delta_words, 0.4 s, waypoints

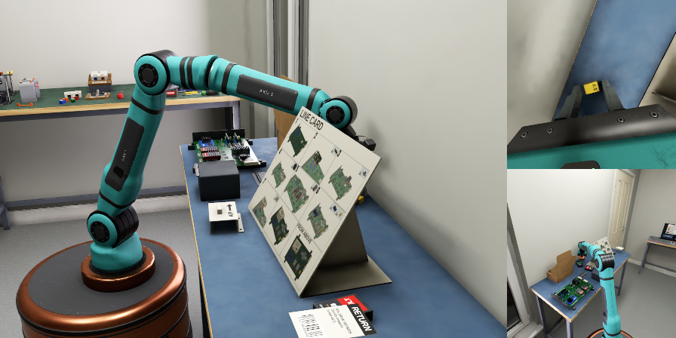R 264 536 1233, 22 95 -21, -69 0 -73, 39. Base. Camera 1422, -1 35 94, 100 2 0

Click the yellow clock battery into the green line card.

R down 3 tipaway 0 close 39 B500500500
